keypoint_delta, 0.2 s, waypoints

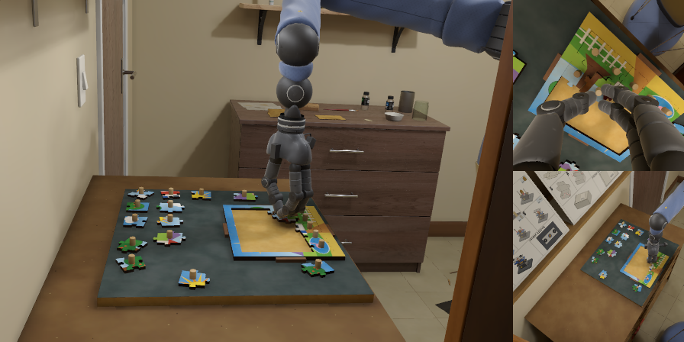R 91 448 1159, 0 100 -1, 68 0 -74, 3, tips 0 -14 177, 15 13 178, -15 10 177. Base. Camera 510, 2 30 95, 100 -7 0

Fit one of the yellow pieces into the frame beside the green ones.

R500501500503501497497501503t500502499i500497499m500500500
